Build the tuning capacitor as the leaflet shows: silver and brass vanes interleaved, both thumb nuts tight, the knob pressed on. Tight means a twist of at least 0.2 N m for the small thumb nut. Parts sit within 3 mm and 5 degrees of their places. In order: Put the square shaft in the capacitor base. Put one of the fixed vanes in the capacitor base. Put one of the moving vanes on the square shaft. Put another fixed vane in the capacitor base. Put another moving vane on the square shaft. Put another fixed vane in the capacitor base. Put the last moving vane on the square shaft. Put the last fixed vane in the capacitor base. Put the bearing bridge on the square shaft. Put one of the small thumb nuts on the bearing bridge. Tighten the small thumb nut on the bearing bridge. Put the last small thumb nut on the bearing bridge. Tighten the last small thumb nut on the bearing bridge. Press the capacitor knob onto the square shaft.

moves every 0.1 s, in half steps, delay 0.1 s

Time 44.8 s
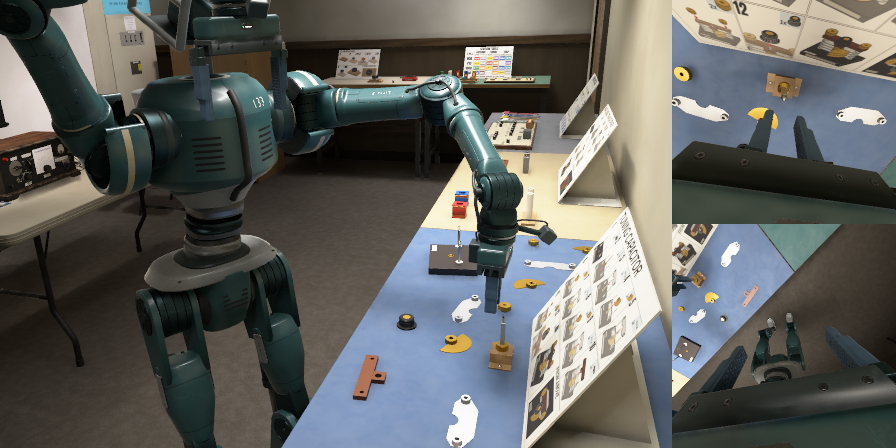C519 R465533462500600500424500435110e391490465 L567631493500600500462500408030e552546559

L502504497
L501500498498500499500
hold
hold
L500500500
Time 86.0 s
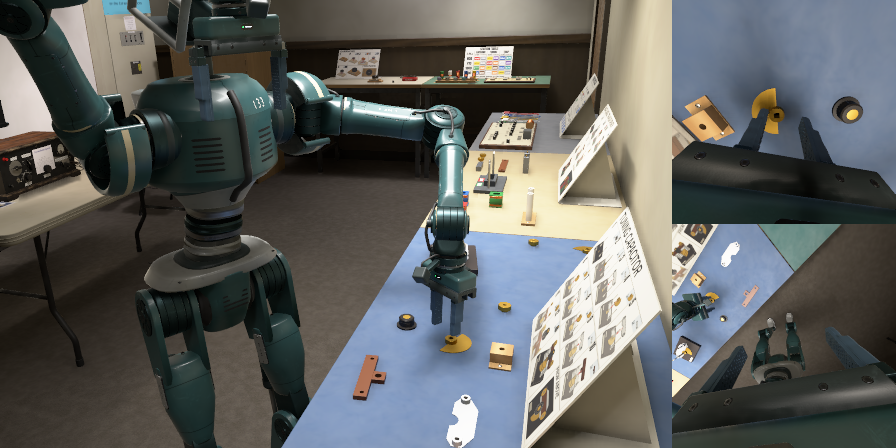C519 R465533462500600500424500435110e391490465 L548651510500600500448500585044e556563577

hold
hold
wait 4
L501500498
hold
hold
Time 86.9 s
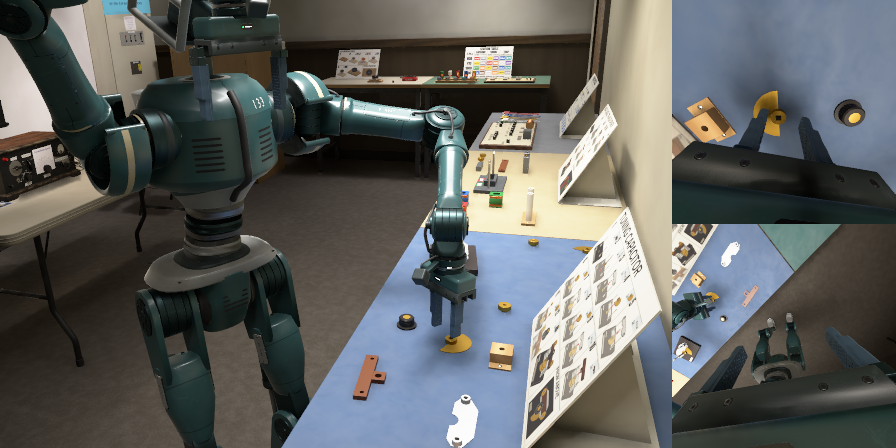C519 R465533462500600500424500435110e391490465 L548651510500600500448500585044e556563577

L511506498
L518514499
L514518498e499502492
L507520498
L504520498
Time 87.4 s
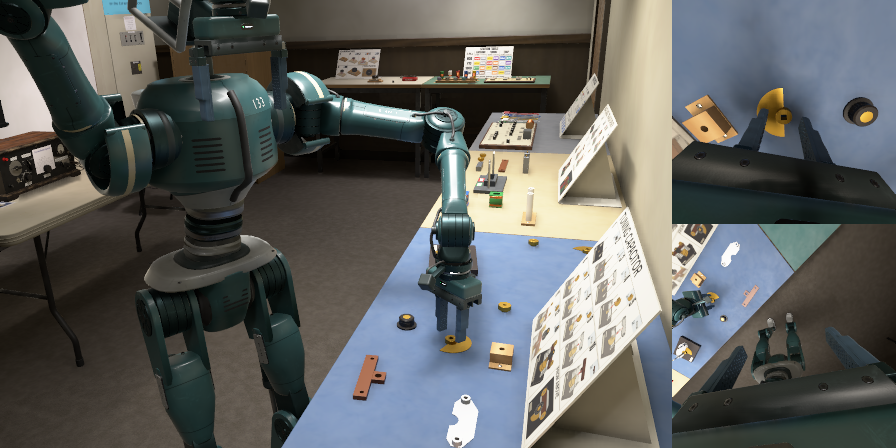C519 R465533462500600500424500435110e391491465 L551655510500600500448500585044e555564576

L502518501
L500510500
hold
L500500500
L500500500500500500460
L500500500500500500460
L500500500500500500460
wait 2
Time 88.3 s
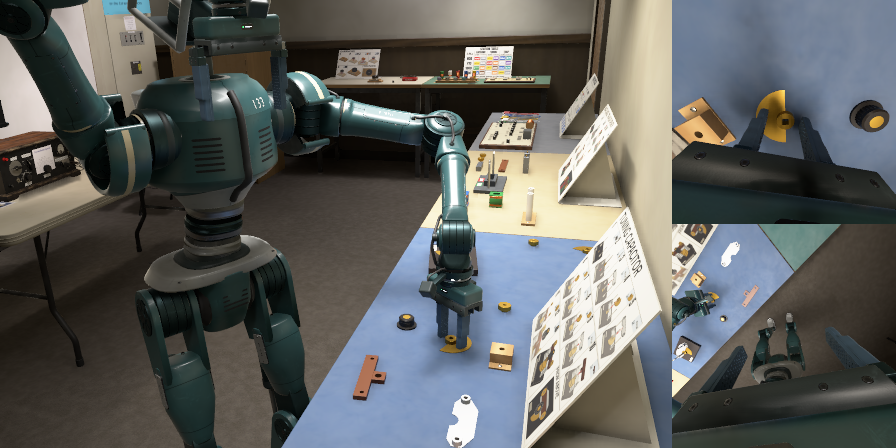C519 R465533462500600500424500435110e391490465 L551657510500600500448500585043e555565575

hold
L500500500500500500461
hold
hold
hold
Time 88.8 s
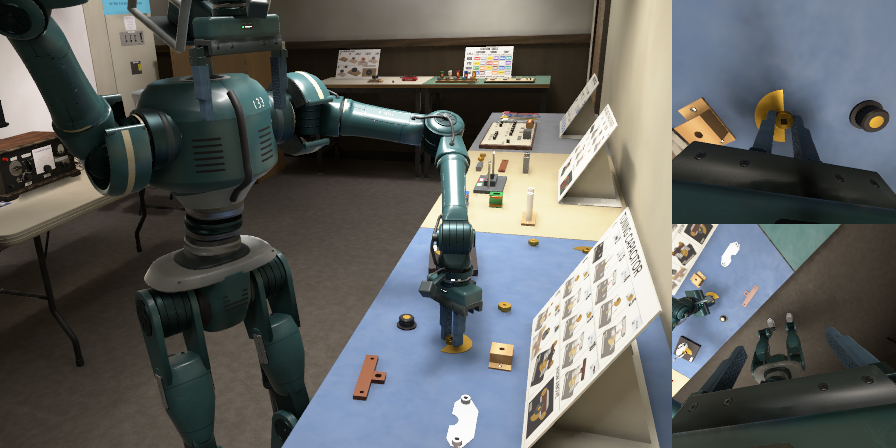C519 R465533462500600500424500435110e391490465 L551657510500600500448500585023e555565575

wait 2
L500496500
L500490500
L502472504
L502458514500504500500
L506460549500514500500
L510468584500524500500
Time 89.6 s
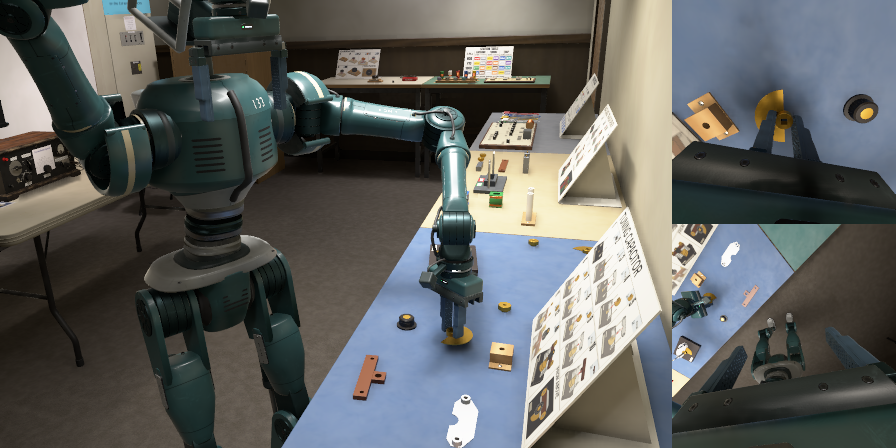C519 R465533462500600500424500435110e391491465 L552649515500600500452500588023e556561582

L514474604500528500500
L514476607500530500500
L514478607500532500500
L515476605501532498500
L516476608503530500500
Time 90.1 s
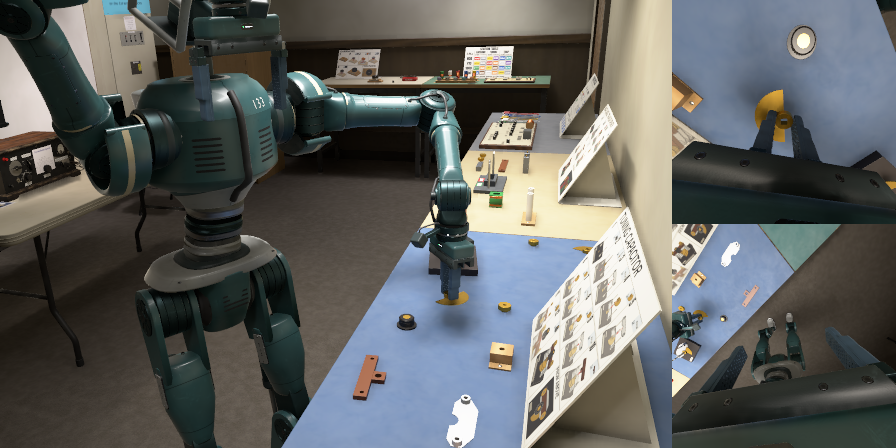C519 R465533462500600500424500435110e391491465 L555642544500600499480501598023e553556612

L514478607502530501500
L514478607500530500500
L515476605500530500500
L515476605501530498500
L516478608501532498500e421496581
